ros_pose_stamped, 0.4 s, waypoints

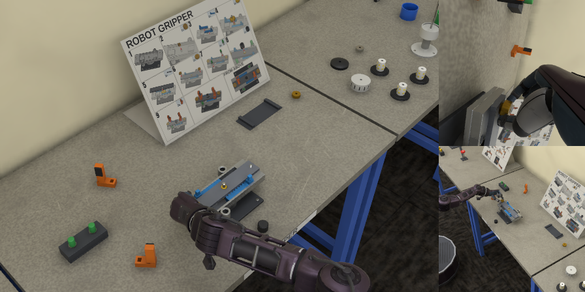R 717 -189 74, 60 -55 -58, 68 74 1, 11, tips 12 22 104, 13 54 104, 6 38 52, -9 36 47, -18 35 43. Base. Camera -40 79 1046, 66 -29 -70, -40 -92 0
pose: {position: {x: 0.7175, y: -0.1886, z: 0.0742}, orientation: {x: 0.324, y: 0.827, z: -0.165, w: 0.429}}
gripper: {position: 0.0112}
thumb: {thumb_x: 0.0119, thumb_y: 0.0223, thumb_z: 0.1042}
index: {index_x: 0.0135, index_y: 0.0540, index_z: 0.1044}
middle: {middle_x: 0.0057, middle_y: 0.0381, middle_z: 0.0525}
ring: {ring_x: -0.0087, ring_y: 0.0360, ring_z: 0.0468}
little: {little_x: -0.0182, little_y: 0.0346, little_z: 0.0425}
base: {forward: 0.0000, left: 0.0000, turn_left: 0.000}

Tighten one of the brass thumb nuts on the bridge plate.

pose: {position: {x: 0.7187, y: -0.1908, z: 0.0754}, orientation: {x: 0.388, y: 0.798, z: -0.200, w: 0.416}}
gripper: {position: 0.0000}
thumb: {thumb_x: 0.0177, thumb_y: 0.0593, thumb_z: 0.0851}
index: {index_x: 0.0204, index_y: 0.0203, index_z: 0.0856}
middle: {middle_x: 0.0057, middle_y: 0.0376, middle_z: 0.0527}
ring: {ring_x: -0.0090, ring_y: 0.0353, ring_z: 0.0473}
little: {little_x: -0.0176, little_y: 0.0338, little_z: 0.0433}
base: {forward: -0.0001, left: 0.0000, turn_left: 0.000}
